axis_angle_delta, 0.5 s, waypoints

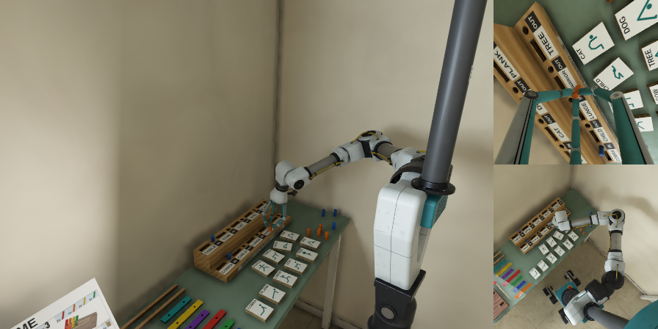R 617 -211 88, 24 4 -97, -62 78 -13, 11, tips 0 -12 199, 11 7 199, -9 6 199. Base. Camera -147 762 847, 64 -68 -35, -73 -68 0

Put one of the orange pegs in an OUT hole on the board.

position: 2.5 12.6 -0.2; rotation: -0.22 0.98 -0.02 2.2; gripper: 0.0; thumb: 0.0 1.0 -0.3; index: -1.3 -0.8 -0.5; middle: 1.3 -0.8 -0.6
base: 0.0 0.0 0.0
